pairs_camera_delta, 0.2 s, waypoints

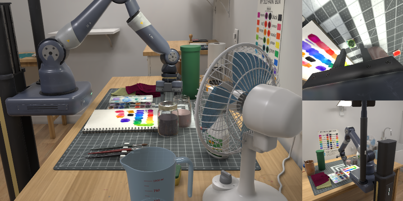R 78 34 1323, -1 99 12, 97 4 -23, 42. Base. Camera 488, -4 -95 -31

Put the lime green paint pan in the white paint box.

position x=-1 y=+5 z=+1 rotation rx=-0.1 ry=-0.3 rz=-0.1 | base forward=+0 left=+0 turn_left=+0.0
